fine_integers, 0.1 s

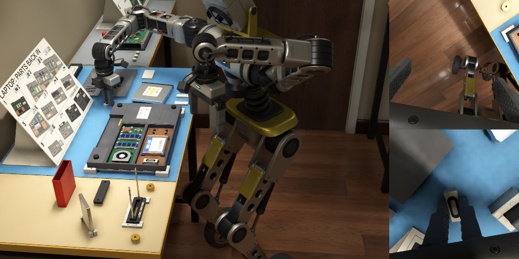R 371 -357 15, 0 0 -100, -25 97 0, 15. L 381 302 270, 0 0 -100, 0 -100 0, 110. Base. Camera 1093 1319 1054, -46 -70 -55, -82 57 -3
37123,-35685,1472,-3943,31137,21,1479,38083,30214,27023,31414,23,10,11000,0,0,0

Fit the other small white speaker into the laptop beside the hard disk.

37106,-35614,1976,-3941,31136,24,0,38083,30215,27022,31415,23,10,11000,-1,2,-2
